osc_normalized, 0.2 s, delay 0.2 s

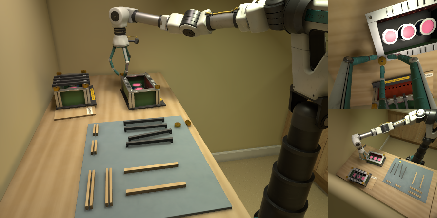R 529 -719 107, 0 0 -100, 69 72 0, 35, tips 0 -24 199, 21 12 200, -21 12 199. Base. Camera 683 558 521, -26 -86 -44, -96 28 1

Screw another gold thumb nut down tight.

[0.005, -0.001, 0.000, 0.004, -0.005, 0.722, 0.59, 0.000, 0.000, 0.000, 0.000, 0.000, 0.000, 0.000, 0.000, 0.000, 0.000, 0.000, 0.000]
